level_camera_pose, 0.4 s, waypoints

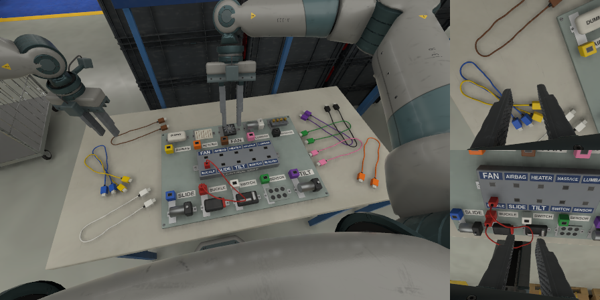R 21 423 373, 3 86 -50, 100 0 7, 33. L -389 479 378, 1 100 1, 100 -1 -8, 39. Base. Head -11 57. Camera 643, 0 84 54, 100 0 0
R505606343503586450600500507033 L403620345501600501600499492039 B500500500 E500500

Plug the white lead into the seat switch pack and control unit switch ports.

R524606348501588453600500502033 L404631337509596527595500469040
